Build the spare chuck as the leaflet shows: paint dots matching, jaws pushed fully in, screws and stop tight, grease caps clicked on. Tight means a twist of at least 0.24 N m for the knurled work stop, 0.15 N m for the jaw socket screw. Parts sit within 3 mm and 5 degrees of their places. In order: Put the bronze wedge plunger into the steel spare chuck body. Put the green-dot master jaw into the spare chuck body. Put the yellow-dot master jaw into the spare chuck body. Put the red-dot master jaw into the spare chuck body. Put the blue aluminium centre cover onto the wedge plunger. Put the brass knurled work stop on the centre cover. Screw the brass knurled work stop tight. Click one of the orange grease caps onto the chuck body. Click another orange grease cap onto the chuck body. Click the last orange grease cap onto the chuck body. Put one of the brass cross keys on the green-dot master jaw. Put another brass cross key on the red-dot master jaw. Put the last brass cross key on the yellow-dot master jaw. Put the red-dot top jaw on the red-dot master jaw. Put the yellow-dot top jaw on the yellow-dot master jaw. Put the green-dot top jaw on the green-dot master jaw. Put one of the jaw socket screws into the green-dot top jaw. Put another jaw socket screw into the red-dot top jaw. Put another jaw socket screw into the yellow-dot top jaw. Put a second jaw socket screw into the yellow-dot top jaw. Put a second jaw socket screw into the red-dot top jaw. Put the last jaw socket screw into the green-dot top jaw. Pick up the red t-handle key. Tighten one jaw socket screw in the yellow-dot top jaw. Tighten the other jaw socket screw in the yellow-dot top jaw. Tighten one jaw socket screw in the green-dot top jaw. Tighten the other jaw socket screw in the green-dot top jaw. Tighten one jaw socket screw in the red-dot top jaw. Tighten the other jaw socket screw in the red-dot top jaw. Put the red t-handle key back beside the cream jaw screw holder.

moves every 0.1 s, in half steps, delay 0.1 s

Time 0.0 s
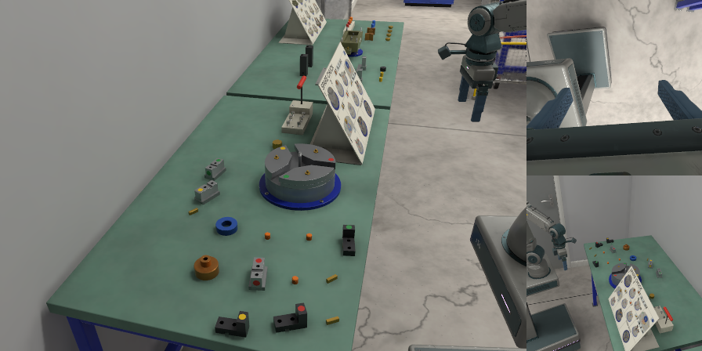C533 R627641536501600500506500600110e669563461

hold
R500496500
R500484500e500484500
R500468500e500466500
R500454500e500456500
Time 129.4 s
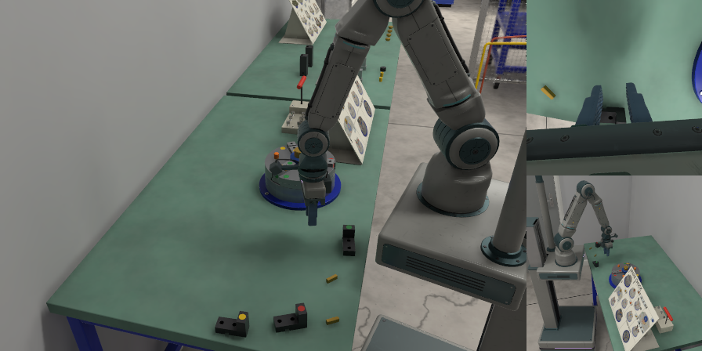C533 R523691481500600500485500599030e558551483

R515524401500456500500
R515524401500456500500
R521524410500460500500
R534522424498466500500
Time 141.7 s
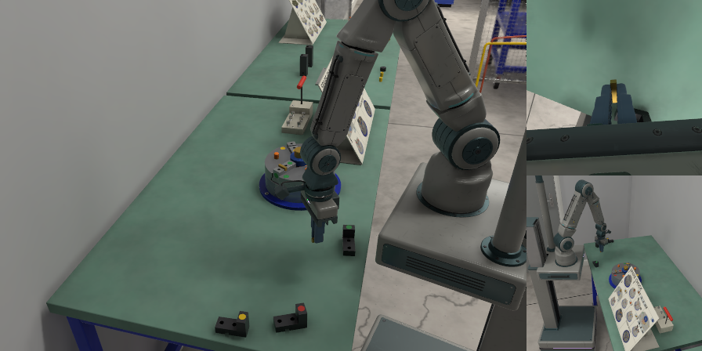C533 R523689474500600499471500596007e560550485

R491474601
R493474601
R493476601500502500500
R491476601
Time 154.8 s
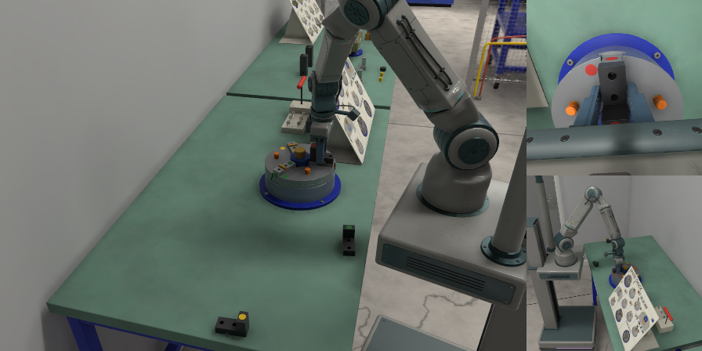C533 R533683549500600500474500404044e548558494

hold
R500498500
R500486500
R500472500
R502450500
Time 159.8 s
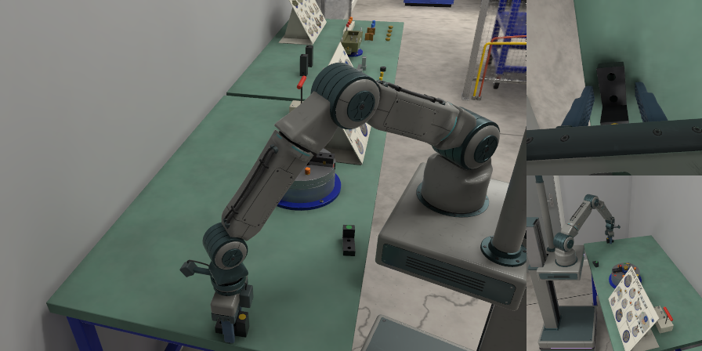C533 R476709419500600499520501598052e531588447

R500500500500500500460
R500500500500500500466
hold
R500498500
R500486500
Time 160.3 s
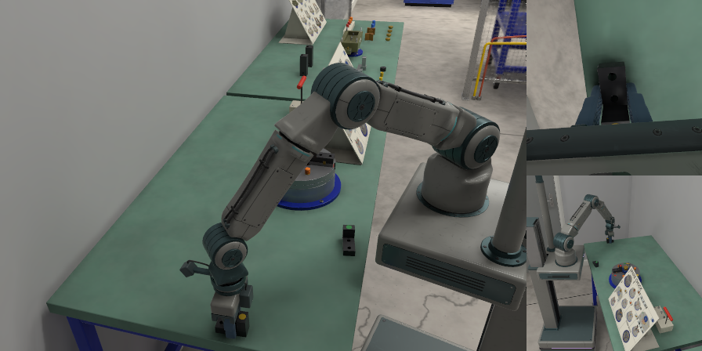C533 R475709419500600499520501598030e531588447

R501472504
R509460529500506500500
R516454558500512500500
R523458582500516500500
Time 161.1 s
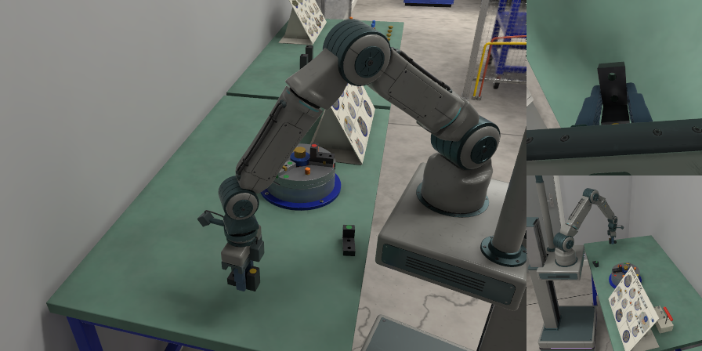C533 R483696447500600499539500592030e538570462

R528472602500522500500e523464541
R530472602500522498500e523468541
R530474601500522498500e521470547
R530474602500522500500
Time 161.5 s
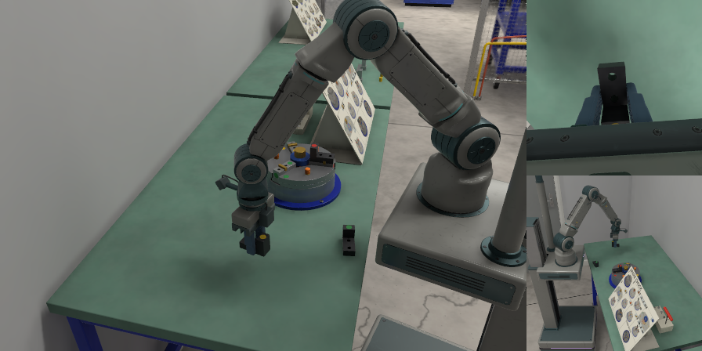C533 R488691466500600499553500585030e542564469

R528472602500522500500
R528472600500522500500
R528472600502522499500
R530472601502522499500
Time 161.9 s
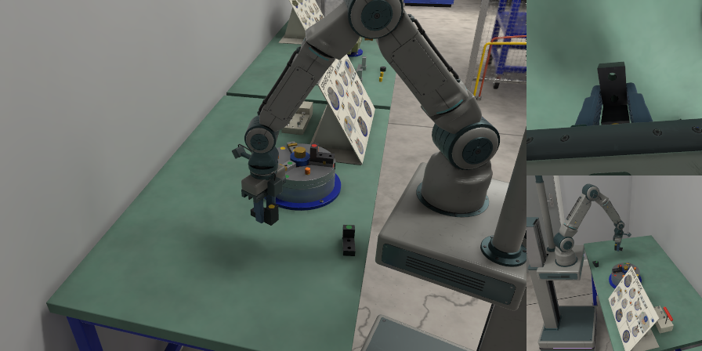C533 R494686488500600499566501575030e547558480

R530472602500522500500
R530474602500522500500
R528474602500522500500
R528472600500522500500
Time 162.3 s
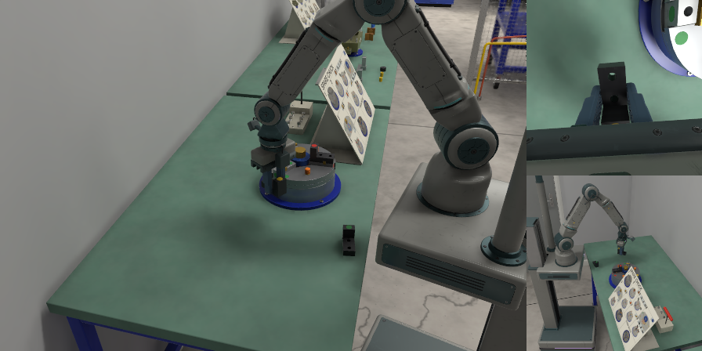C533 R500679514500600500579500561030e553554492

R530472601500522500500
R530472601500522500500
R528474602500522500500
R528476602500522498500
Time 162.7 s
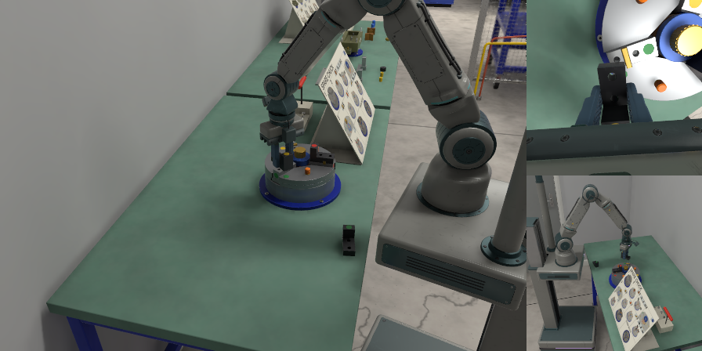C533 R506674536500600499588500547030e557552500

R530482602500522498500
R530488602500522500500
R530498601502522500500
R525516589502518500500
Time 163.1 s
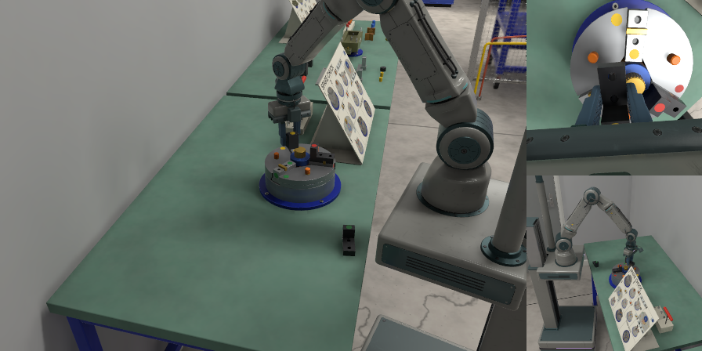C533 R512672558500600500595500532030e557555510

R520532569500514500500
R512536540500510500500
R504528516
R500514500
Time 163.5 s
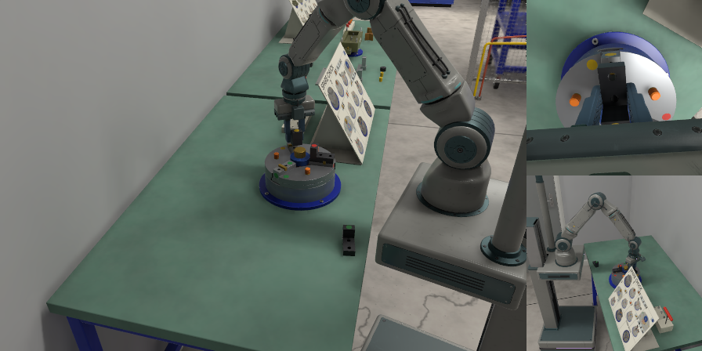C533 R515679569500600499597500524030e554559517

hold
hold
hold
R498502500
R498508500
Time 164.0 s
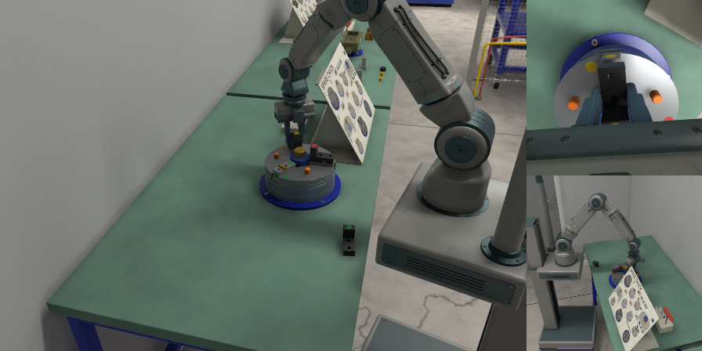C533 R515680568500600500597500525030e553560517

R498512500
R500510498
R500508498
R502506500
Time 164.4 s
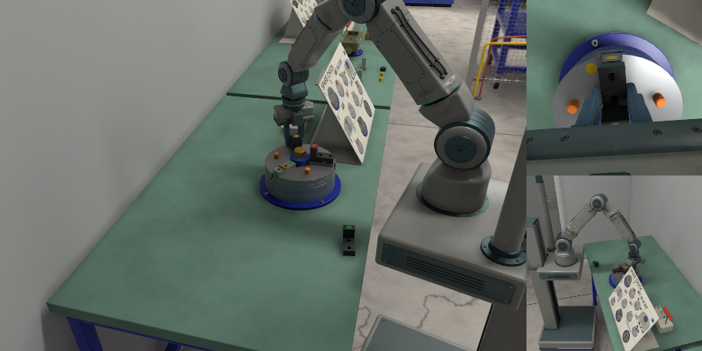C533 R514682568500600500597500525030e552562518

hold
hold
R500500500500500500514
hold
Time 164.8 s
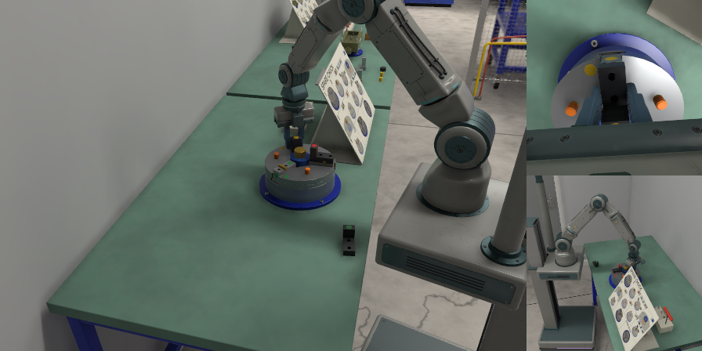C533 R514683568500600500597500525031e551562519

hold
hold
hold
R500488498
R500472500
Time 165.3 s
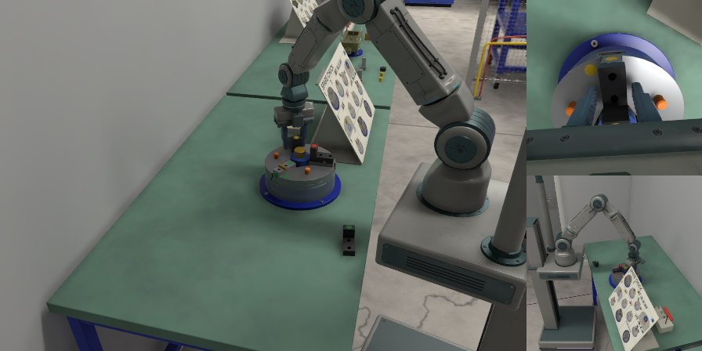C533 R514683568500600500597500525044e552562518

R500450500
R501434494500498500500
R503436466500482500500
R504446437500464500500
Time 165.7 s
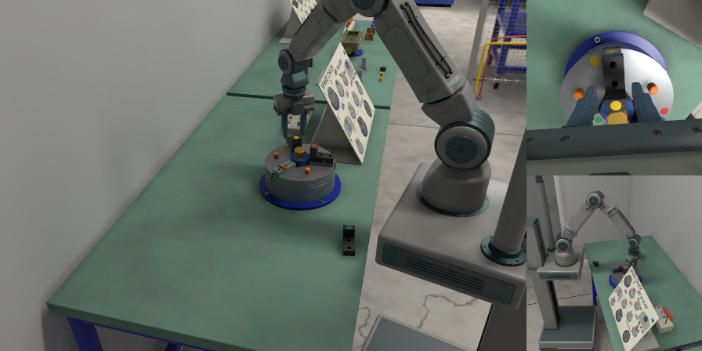C533 R515670565500600500595500530044e558555513

R505454417500454500500
R505458406500448500500
R506460403500446500500
R505462400498444500500
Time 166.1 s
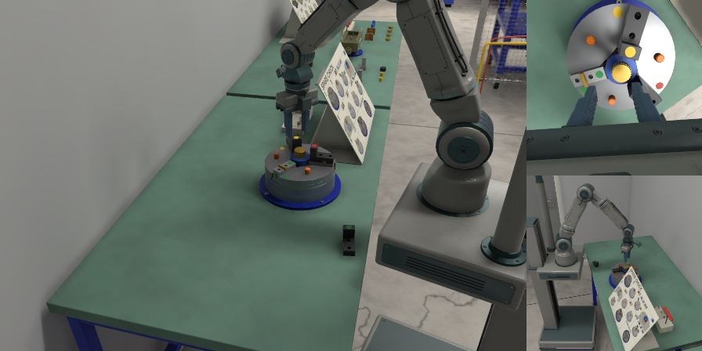C533 R516662549500600501581500559044e566548505

R504462402499444498500
R504462402500446498500
R506460403500446500500
R506460403498446500500
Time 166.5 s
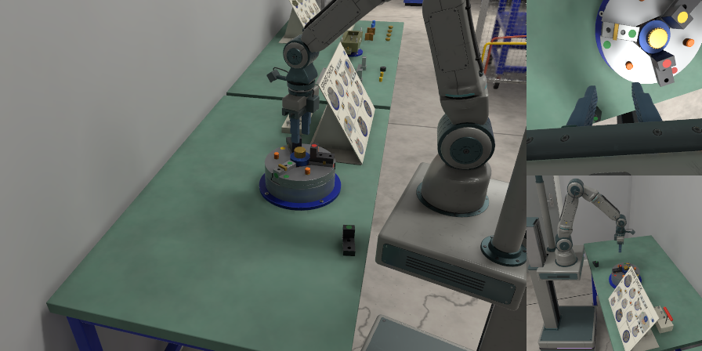C533 R518652524500600501545499589044e582541494

R506462403498446500500
R504462402500446500500
R504462402500444500500
R506462403498444500500
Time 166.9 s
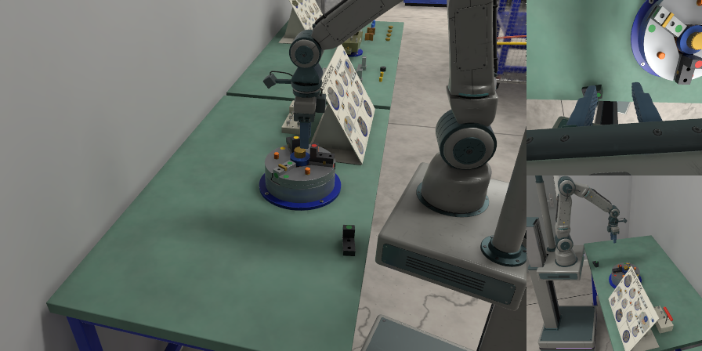C533 R519644503499600501504499600044e593538488

R504462402498446500500
R504462404500448500500
R504464412500452500500
R505470423499456498500
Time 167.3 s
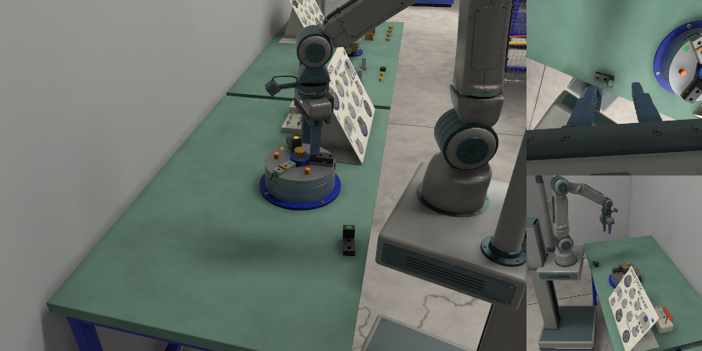C533 R520636484499600501470499595044e599538486

R504478445499468498500
R500486467498482500500
R502494486498492500500
hold
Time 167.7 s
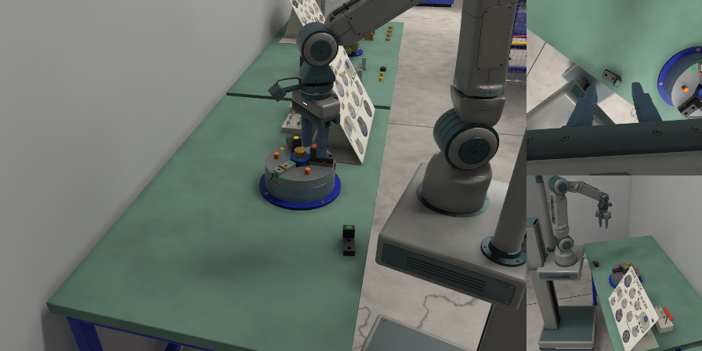C533 R521632474500600500450500587044e601538485

R500500500500500500500
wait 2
B495500493
B486500482
B476501467
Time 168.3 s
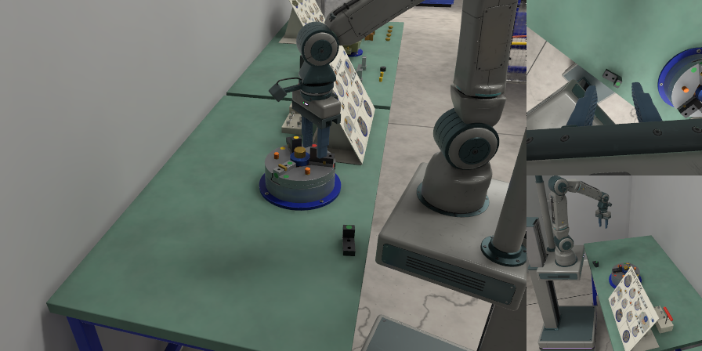C533 R522632474500600500451500587044e603538484

B467501455
R502500500 B459502445
R502500500 B453503437
B448503430
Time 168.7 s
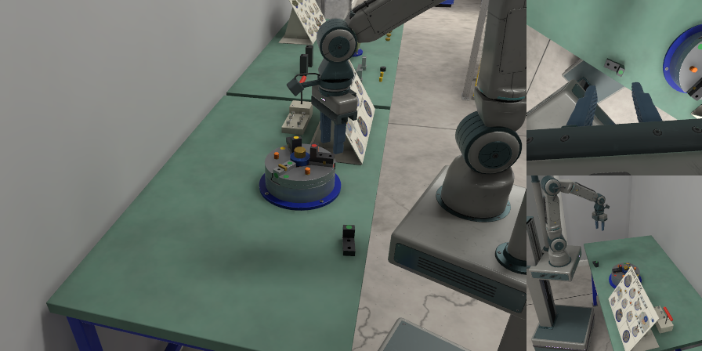C533 R535632480500600500464500593044e618538477

B445504427
R500500500 B443504425
B443504425
B446504429
